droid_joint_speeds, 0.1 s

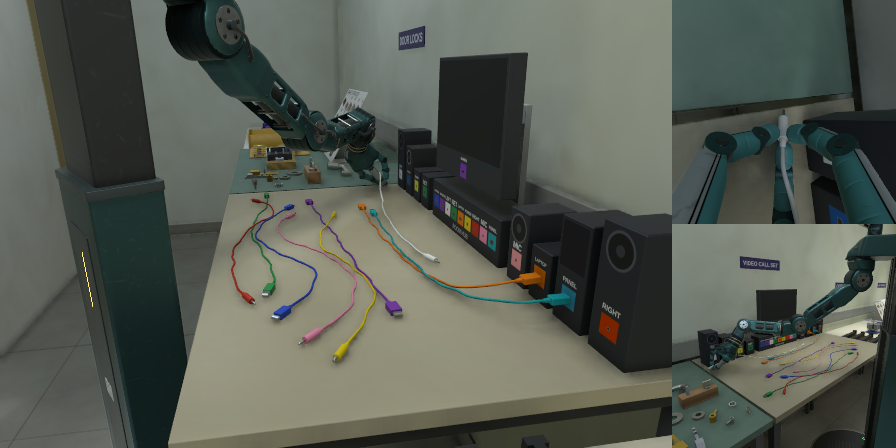R joints -20 47 49 27 -66 62, 722 242 876, 70 0 -71, 35 -87 35, 9, tips 0 -14 153, 10 6 153, -11 6 152. Torso joints 645. Base. Camera -306 -849 1210, 58 75 -30, 79 -62 -3

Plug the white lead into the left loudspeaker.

[0.00, 0.00, 0.00, 0.00, 0.00, 0.00, 0.95, 0.000, 0.000, 0.000, 0.000, 0.000, 0.000, 0.000, 0.000, 0.000, 0.000, 0.000, 0.000, 0.00]
